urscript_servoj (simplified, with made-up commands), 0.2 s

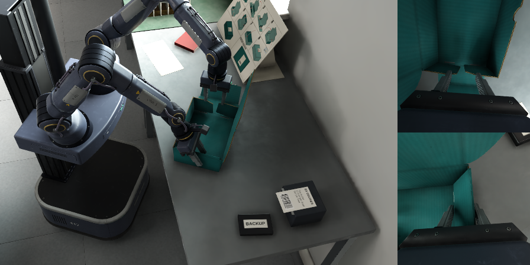R joints -25 40 -17 103 -44 19 48, 561 -121 787, 47 1 -88, 1 -100 -1, 46. L joints -3 44 18 79 -34 68 -58, 545 125 837, 1 0 -100, -100 -2 -1, 57. Torso joints 389. Base. Camera 746 -1005 2037, -14 62 -78, 96 27 4
right: servoj([-0.4373, 0.7040, -0.2896, 1.7961, -0.7633, 0.3325, 0.8436])
right: rq_move(147)
left: servoj([-0.0439, 0.7595, 0.3060, 1.3775, -0.5938, 1.1897, -1.0068])
left: rq_move(122)
set_torso([0.389])
set_base([0.000, 0.000, 0.0000])

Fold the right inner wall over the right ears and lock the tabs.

right: servoj([-0.4294, 0.7127, -0.3074, 1.8055, -0.7773, 0.3037, 0.8480])
right: rq_move(238)
left: servoj([-0.0431, 0.7631, 0.3039, 1.3810, -0.5958, 1.1844, -1.0045])
left: rq_move(121)
set_base([0.000, 0.000, -0.0003])
